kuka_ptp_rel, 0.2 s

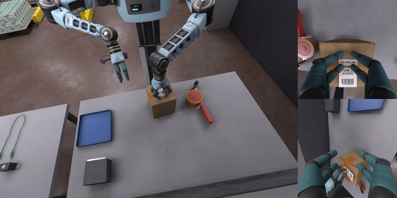R joints 102 51 -114 125 47 -57 -105, 510 -122 282, 62 18 -77, -73 -22 -64, 47, tips 19 -31 131, 19 31 131, -19 32 131, -19 -32 131. L joints 86 15 -102 65 -93 74 -23, 574 71 197, 10 2 -100, 26 -97 1, 15, tips 19 15 131, 19 -16 131, -19 -16 131, -19 16 131. Torso joints 873. Base. Camera 981 70 817, -52 -9 -85, 0 99 -11

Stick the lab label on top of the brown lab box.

R: GRIP(46.3)
L: PTP_REL {A1 0.68, A2 0.26, A3 0.28, A4 0.57, A5 0.29, A6 0.66, A7 0.14}
L: GRIP(15.0)
L: SET_middle({middle_x 0.0, middle_y 0.6, middle_z 1.1})
